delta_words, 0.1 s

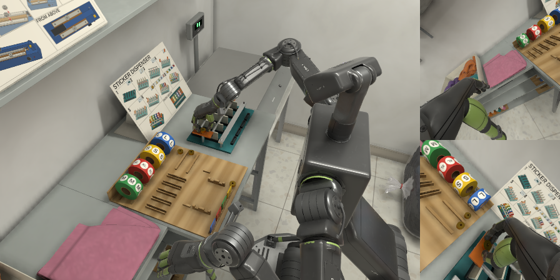R -26 927 1073, 0 100 1, -98 0 18, 21, tips 15 29 124, 24 65 126, 7 65 125, -10 40 66, -21 39 59. L -49 772 378, 1 100 0, 95 -1 -31, 96, tips 15 12 123, 21 -106 124, 4 -106 125, -13 -107 122, -28 -104 102. Base. Camera 1792, 0 68 73, 100 0 0

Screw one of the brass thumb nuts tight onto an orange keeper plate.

R down 2 ccw 2 close 1t500503501i500502500m500501500r500500500l500500499 L right 0 tipaway 0 B500500500
